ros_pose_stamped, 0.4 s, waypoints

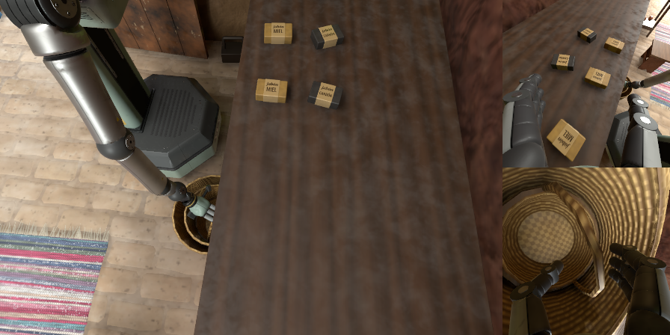R 350 -472 204, 57 -20 -80, 75 -28 60, 71, tips 0 -45 145, 23 43 147, 0 43 147, -23 43 147. L 543 90 946, 30 -73 -61, -92 -40 2, 126, tips 0 76 145, 23 -74 147, 0 -74 147, -23 -74 147. Camera 569 -704 1446, -7 36 -93, 99 12 -3
right_pose: {position: {x: 0.3495, y: -0.4723, z: 0.2039}, orientation: {x: 0.778, y: 0.543, z: 0.184, w: 0.257}}
right_gripper: {position: 0.0709}
right_thumb: {thumb_x: 0.0000, thumb_y: -0.0452, thumb_z: 0.1446}
right_index: {index_x: 0.0230, index_y: 0.0432, index_z: 0.1467}
right_middle: {middle_x: 0.0000, middle_y: 0.0434, middle_z: 0.1466}
right_ring: {ring_x: -0.0230, ring_y: 0.0427, ring_z: 0.1469}
left_pose: {position: {x: 0.5434, y: 0.0904, z: 0.9458}, orientation: {x: 0.754, y: -0.487, z: 0.363, w: 0.250}}
left_gripper: {position: 0.1261}
left_thumb: {thumb_x: 0.0000, thumb_y: 0.0758, thumb_z: 0.1449}
left_index: {index_x: 0.0230, index_y: -0.0741, index_z: 0.1465}
left_middle: {middle_x: 0.0000, middle_y: -0.0741, middle_z: 0.1465}
left_ring: {ring_x: -0.0230, ring_y: -0.0741, ring_z: 0.1465}

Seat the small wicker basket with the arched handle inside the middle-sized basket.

right_pose: {position: {x: 0.3199, y: -0.4626, z: 0.2715}, orientation: {x: 0.776, y: 0.542, z: 0.186, w: 0.262}}
right_thumb: {thumb_x: 0.0000, thumb_y: -0.0450, thumb_z: 0.1447}
right_index: {index_x: 0.0230, index_y: 0.0434, index_z: 0.1467}
right_middle: {middle_x: 0.0000, middle_y: 0.0435, middle_z: 0.1465}
right_ring: {ring_x: -0.0230, ring_y: 0.0435, ring_z: 0.1465}
left_pose: {position: {x: 0.5431, y: 0.0900, z: 0.9460}, orientation: {x: 0.754, y: -0.487, z: 0.363, w: 0.250}}
